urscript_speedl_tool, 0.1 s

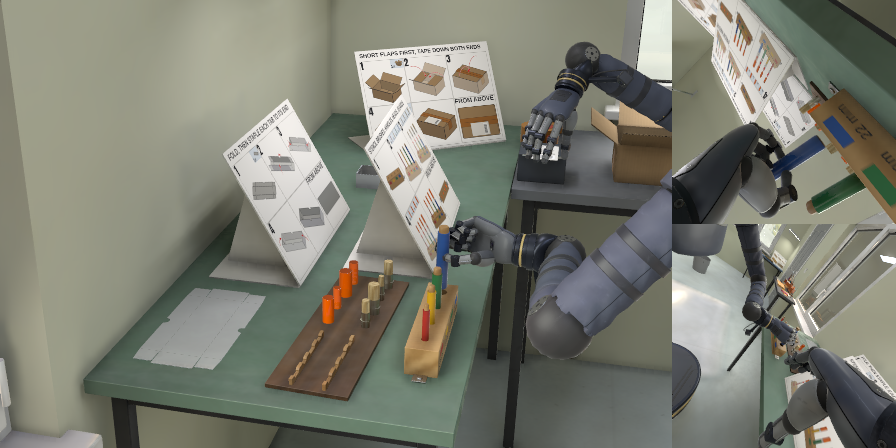R 443 595 1801, -12 98 -16, -58 -21 -79, 96, tips 15 -12 123, 21 106 124, 4 106 125, -13 107 122, -28 104 102. L 184 690 1527, -96 0 -28, 28 0 -96, 8, tips 18 -30 106, 18 -62 108, 7 -44 64, -10 -41 58, -21 -41 52. Base. Camera 1618, 0 38 92, 100 0 0

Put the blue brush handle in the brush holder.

speedl(in_tool([0.000, 0.000, 0.000, 0.00, 0.00, 0.00]), a=5) # right
rq_move(0) # right
set_thumb([0.000, 0.000, 0.000]) # right
set_index([0.000, 0.000, 0.000]) # right
set_middle([0.000, 0.000, 0.000]) # right
set_ring([0.000, 0.000, 0.000]) # right
set_little([0.000, 0.000, 0.000]) # right
speedl(in_tool([0.011, 0.001, 0.003, 0.00, 0.00, 0.00]), a=5) # left
rq_move(255) # left
set_thumb([0.000, 0.000, 0.000]) # left
set_index([0.000, 0.000, 0.000]) # left
set_middle([0.000, 0.000, 0.000]) # left
set_ring([0.000, 0.000, 0.000]) # left
set_little([0.000, 0.000, 0.000]) # left
set_base([0.000, 0.000, 0.00])
